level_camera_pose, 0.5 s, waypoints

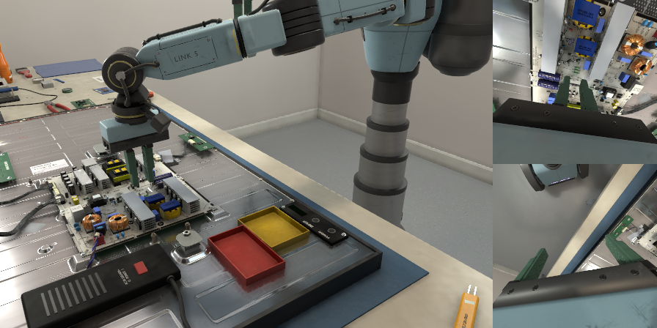R -11 141 1170, 0 100 0, -20 0 -98, 110. L -211 359 710, -1 100 1, -82 0 -57, 19. Camera 1245, -1 43 90, 100 3 0
R497535543500600500480500402110 L447590428499600501418500443019

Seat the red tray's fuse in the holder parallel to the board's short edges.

L447595427499600501418500443015
